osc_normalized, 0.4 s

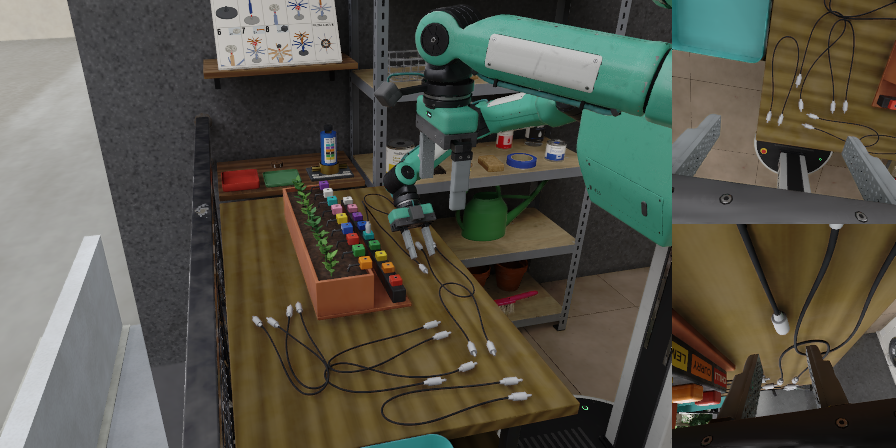R 455 -269 871, -8 70 -71, -99 -11 1, 40. L 608 186 1258, 0 0 -100, 0 -100 0, 110. Base. Camera 902 882 1569, -17 -88 -45, -98 20 -2

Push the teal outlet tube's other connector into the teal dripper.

[-0.010, -0.002, -0.155, -0.002, -0.010, 0.013, 0.61, 0.000, 0.000, 0.000, 0.000, 0.000, 0.000, -1.00, 0.000, 0.000, 0.000]
